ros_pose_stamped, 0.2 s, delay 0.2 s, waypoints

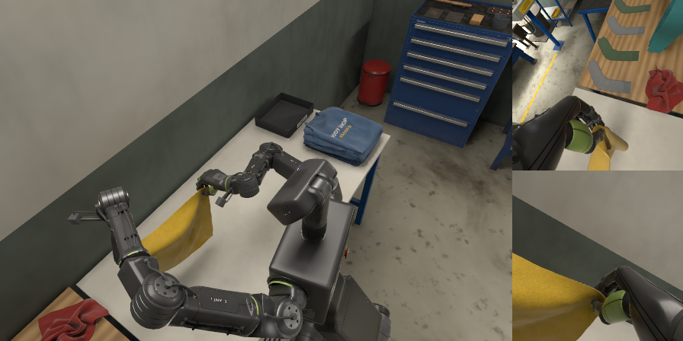R 462 -121 327, 50 4 -87, 84 -26 47, 0, tips 15 43 122, 21 57 124, 4 56 124, -13 53 122, -28 55 109. L 523 214 394, 35 -26 -90, 54 -73 42, 0, tips 14 -43 122, 21 -57 125, 4 -56 124, -13 -53 121, -28 -55 109. Base. Camera -85 532 1294, 31 -61 -73, -92 -39 -6
right_pose: {position: {x: 0.4620, y: -0.1212, z: 0.3271}, orientation: {x: 0.764, y: 0.591, z: 0.218, w: 0.140}}
right_gripper: {position: 0.0000}
right_thumb: {thumb_x: 0.0152, thumb_y: 0.0429, thumb_z: 0.1218}
right_index: {index_x: 0.0209, index_y: 0.0568, index_z: 0.1243}
right_middle: {middle_x: 0.0039, middle_y: 0.0559, middle_z: 0.1239}
right_ring: {ring_x: -0.0128, ring_y: 0.0531, ring_z: 0.1219}
right_little: {little_x: -0.0280, little_y: 0.0553, little_z: 0.1093}
left_pose: {position: {x: 0.5228, y: 0.2138, z: 0.3945}, orientation: {x: 0.921, y: 0.319, z: 0.126, w: 0.186}}
left_gripper: {position: 0.0000}
left_thumb: {thumb_x: 0.0143, thumb_y: -0.0428, thumb_z: 0.1221}
left_index: {index_x: 0.0213, index_y: -0.0570, index_z: 0.1249}
left_middle: {middle_x: 0.0036, middle_y: -0.0559, middle_z: 0.1243}
left_ring: {ring_x: -0.0126, ring_y: -0.0529, ring_z: 0.1214}
left_little: {little_x: -0.0276, little_y: -0.0547, little_z: 0.1094}
base: {forward: 0.0000, left: 0.0000, turn_left: 0.000}

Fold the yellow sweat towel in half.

right_pose: {position: {x: 0.4591, y: -0.1258, z: 0.3421}, orientation: {x: 0.739, y: 0.637, z: 0.142, w: 0.164}}
right_thumb: {thumb_x: 0.0163, thumb_y: 0.0498, thumb_z: 0.1191}
right_index: {index_x: 0.0205, index_y: 0.0511, index_z: 0.1223}
right_middle: {middle_x: 0.0041, middle_y: 0.0550, middle_z: 0.1234}
right_ring: {ring_x: -0.0128, ring_y: 0.0539, ring_z: 0.1219}
right_little: {little_x: -0.0277, little_y: 0.0559, little_z: 0.1093}
left_pose: {position: {x: 0.5195, y: 0.2386, z: 0.3459}, orientation: {x: 0.905, y: 0.365, z: 0.084, w: 0.203}}
left_thumb: {thumb_x: 0.0168, thumb_y: -0.0524, thumb_z: 0.1183}
left_index: {index_x: 0.0206, index_y: -0.0496, index_z: 0.1222}
left_middle: {middle_x: 0.0038, middle_y: -0.0535, middle_z: 0.1232}
left_ring: {ring_x: -0.0126, ring_y: -0.0538, ring_z: 0.1215}
left_little: {little_x: -0.0275, little_y: -0.0556, little_z: 0.1094}
base: {forward: 0.0004, left: 0.0005, turn_left: 0.000}
